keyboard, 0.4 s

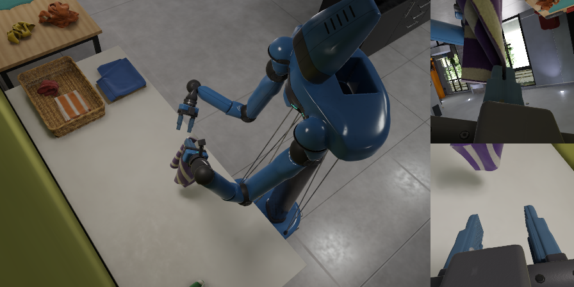R -41 1510 1089, -18 55 -82, -87 -47 -12, 52. L -13 1269 844, -30 37 88, -90 -43 -12, 3. Base. Camera 2554, 7 83 55, 100 -8 0

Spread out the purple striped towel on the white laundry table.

L> x1 B 32 -86 9.1
